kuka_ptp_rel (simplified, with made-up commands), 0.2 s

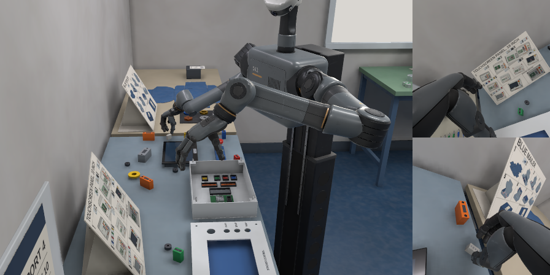R joints -48 47 16 99 16 -46 76, 218 -685 50, 1 0 -100, 33 -94 0, 28, tips 17 25 124, 26 69 125, 6 69 125, -13 40 67. L joints 28 83 -16 128 73 -71 36, 540 265 385, -1 0 -100, -97 25 1, 96, tips 17 13 122, 29 -106 123, 6 -107 125, -18 -107 121. Torso joints 761. Base. Camera 1051 1207 928, -45 -80 -41, -87 49 1

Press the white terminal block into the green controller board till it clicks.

R: PTP_REL {A1 1.93, A2 -1.07, A3 -1.48, A4 -2.56, A5 -1.58, A6 1.26, A7 0.06}
R: GRIP(23.8)
R: SET_thumb({thumb_x 0.4, thumb_y 3.2, thumb_z -0.5})
R: SET_index({index_x 0.1, index_y -4.2, index_z 0.0})
R: SET_middle({middle_x 0.0, middle_y -2.9, middle_z 0.0})
L: PTP_REL {A1 -0.13, A2 0.07, A3 0.11, A4 0.02, A5 0.05, A6 0.07, A7 -0.03}
